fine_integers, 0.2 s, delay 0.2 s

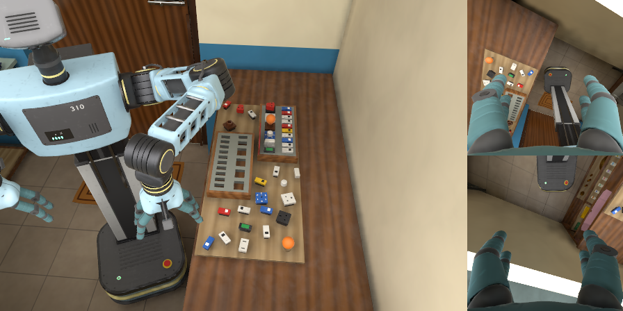R 380 -130 427, 0 0 -100, 0 100 0, 112, tips 19 -66 131, 19 66 131, -19 66 131, -19 -66 131. L 509 205 458, 0 0 -100, 0 -100 0, 112, tips 19 66 131, 19 -66 131, -19 -66 131, -19 66 131. Base. Camera 926 226 1132, -62 20 -76, 30 95 0
38021,-13000,42698,-6,-31396,2,11170,1858,-6588,13115,1857,6573,13120,-1857,6572,13121,-1857,-6572,13121,50888,20535,45836,31410,5,-40,11170,1852,6611,13104,1857,-6607,13105,-1857,-6607,13105,-1857,6615,13101,0,0,0

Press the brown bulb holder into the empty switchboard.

38021,-13006,42701,-7,-31407,-1,11170,1858,-6583,13117,1857,6567,13123,-1857,6567,13123,-1857,-6567,13123,50658,18891,45107,31269,-704,-120,11170,1852,6611,13104,1857,-6607,13105,-1857,-6607,13105,-1857,6615,13101,3,0,-1
